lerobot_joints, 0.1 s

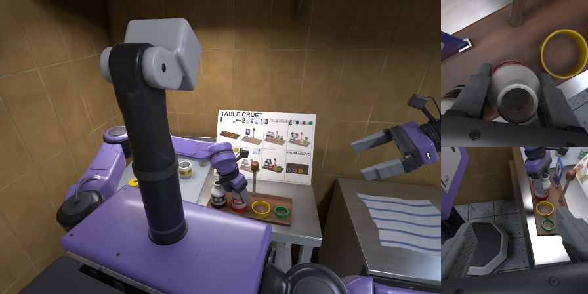R joints 126 86 86 97 112 125 -110, 378 -322 341, -7 84 -53, 98 15 11, 94. L joints 100 32 84 115 54 86 30, 464 6 72, 32 -19 -93, -52 -85 0, 53. Torso joints 681. Base. Camera -185 -207 648, 80 35 -48, 38 -92 -3
{"right_j1.pos": 126.4, "right_j2.pos": 86.1, "right_j3.pos": 85.8, "right_j4.pos": 97.4, "right_j5.pos": 112.0, "right_j6.pos": 124.6, "right_j7.pos": -109.8, "right_grip.pos": 100, "left_j1.pos": 100.1, "left_j2.pos": 31.6, "left_j3.pos": 83.5, "left_j4.pos": 115.5, "left_j5.pos": 54.4, "left_j6.pos": 86.0, "left_j7.pos": 30.2, "left_grip.pos": 57, "t1.pos": 681.3, "forward.pos": 0.0, "left.pos": 0.0, "turn_left.pos": 0.0}

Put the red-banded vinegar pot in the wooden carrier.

{"right_j1.pos": 126.4, "right_j2.pos": 86.2, "right_j3.pos": 85.8, "right_j4.pos": 97.4, "right_j5.pos": 112.1, "right_j6.pos": 124.6, "right_j7.pos": -109.8, "right_grip.pos": 100, "left_j1.pos": 99.4, "left_j2.pos": 31.7, "left_j3.pos": 82.9, "left_j4.pos": 115.8, "left_j5.pos": 53.6, "left_j6.pos": 85.3, "left_j7.pos": 31.0, "left_grip.pos": 46, "t1.pos": 681.4, "forward.pos": -0.1, "left.pos": 0.0, "turn_left.pos": 0.0}
